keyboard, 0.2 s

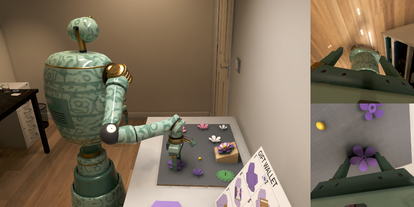R 63 766 1041, 1 100 0, -29 1 -96, 74. L -298 856 1701, 0 100 0, 82 0 -57, 110. Base. Camera 1611, -2 40 92, 100 5 0

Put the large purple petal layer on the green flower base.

R> d5 r13 s2 x1
